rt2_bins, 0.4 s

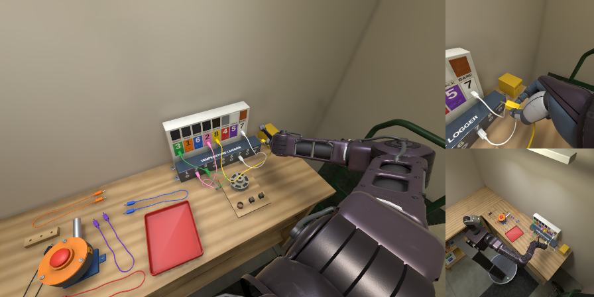R 446 -511 202, 59 4 -81, 7 -100 0, 3, tips 14 29 104, 14 50 106, 6 38 53, -9 36 47, -19 35 43. Base. Head -37 46. Camera 115 -30 731, 56 -43 -71, -60 -80 1

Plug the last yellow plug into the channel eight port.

0 127 129 129 128 128 128 255 128 128 128 128 128 128 128 128 128 128 128 128 128 128 128 124 106 128 128 128
